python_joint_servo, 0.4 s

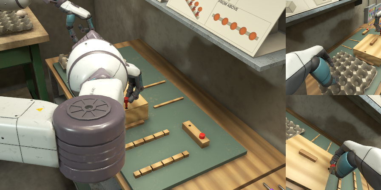R joints 122 49 -101 118 51 -74 82, 728 -151 149, 1 -1 -100, 99 -10 1, 8, tips 21 41 153, 30 71 156, 6 69 154. L joints 92 62 -59 99 86 -57 7, 782 295 174, -4 -22 -98, -89 46 -7, 24, tips 21 -27 153, 22 -89 155, 8 -55 92. Torso joints 419. Base. Camera 258 -919 801, 47 66 -58, 83 -56 2
right.servo_j([2.134, 0.864, -1.756, 2.059, 0.883, -1.294, 1.433])
right.gripper.move(0.008)
right.move_thumb(0.021, 0.041, 0.153)
right.move_index(0.030, 0.071, 0.156)
right.move_middle(0.006, 0.069, 0.154)
left.servo_j([1.597, 1.080, -1.025, 1.723, 1.500, -0.990, 0.129])
left.gripper.move(0.024)
left.move_thumb(0.021, -0.027, 0.153)
left.move_index(0.022, -0.089, 0.155)
left.move_middle(0.008, -0.055, 0.092)
torso.move(0.419)
base.move(0.000, 0.000, 0.000)

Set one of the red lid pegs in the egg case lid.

right.servo_j([2.120, 0.863, -1.760, 2.053, 0.869, -1.276, 1.422])
right.gripper.move(0.000)
right.move_thumb(0.023, 0.049, 0.151)
right.move_index(0.029, 0.064, 0.153)
right.move_middle(0.006, 0.067, 0.154)
left.move_middle(0.008, -0.054, 0.092)
